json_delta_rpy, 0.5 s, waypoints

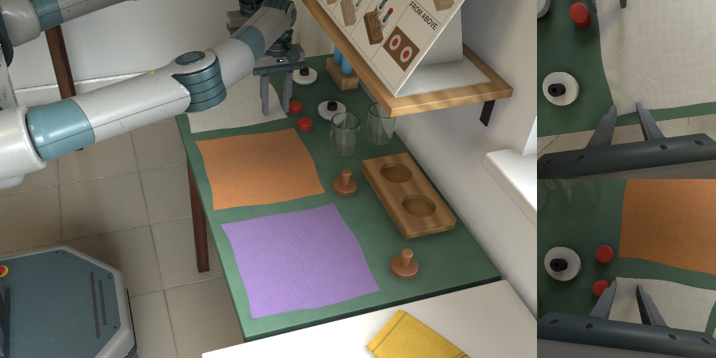R 737 39 823, 0 0 -100, -100 0 0, 44. L 733 250 821, 0 -1 -100, -100 0 0, 44. Base. Camera 334 -1201 1720, 22 72 -66, 96 -29 1

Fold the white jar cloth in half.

{"right": {"position": {"x": -1.5, "y": 0.6, "z": -11.8}, "rotation": {"roll": 0.0, "pitch": 0.0, "yaw": 0.1}}, "left": {"position": {"x": -1.8, "y": 0.1, "z": -11.9}}, "base": {"forward": -0.1, "left": 0.0, "turn_left": 0.0}}
